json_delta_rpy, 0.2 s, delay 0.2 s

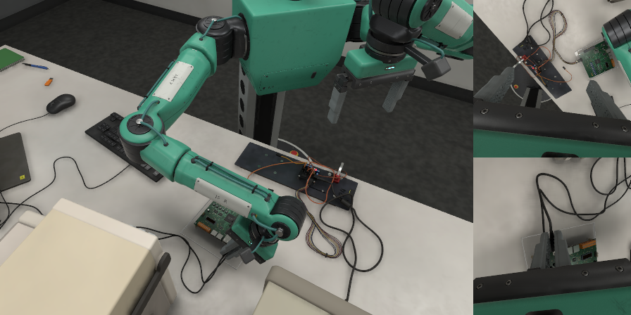R 616 -364 66, -19 -55 -81, -63 -57 53, 8. L 572 -85 416, 0 0 -100, 0 -100 0, 110. Camera 955 -455 806, -63 20 -75, 29 96 1

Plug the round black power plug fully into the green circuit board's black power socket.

{"right": {"position": {"x": 0.3, "y": 0.1, "z": -0.3}, "grip": 0.05}, "left": {"position": {"x": -0.3, "y": -0.2, "z": 0.1}}}
